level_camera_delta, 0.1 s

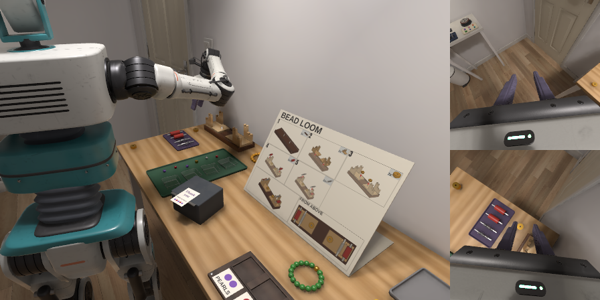R -147 450 1307, -34 92 21, 54 0 84, 42. L -829 272 1090, -3 71 70, 100 0 4, 46. Camera 586, -1 47 88, 100 2 0

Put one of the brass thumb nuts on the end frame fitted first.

R489517500494488488500 L500500500
